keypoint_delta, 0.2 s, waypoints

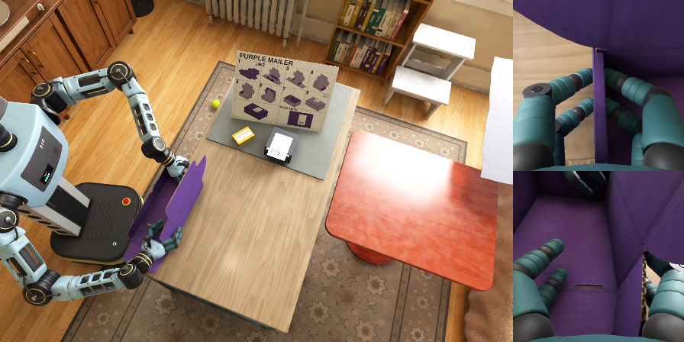R -268 1272 348, 44 33 83, 90 -16 -41, 68, tips 18 -42 131, 19 42 131, -19 43 131, -19 -45 131. L -186 1270 548, 64 71 -29, -41 1 -91, 3, tips 19 9 128, 19 -10 129, -19 -9 128, -19 10 129. Base. Camera 2094, 4 90 43, 100 -5 0

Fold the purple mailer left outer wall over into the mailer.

R499508502506502497497501501t500499500i500499500m500501500r500488499 L500498500500502502496502494t500481489i500533477m500531478r500466476 B500500500
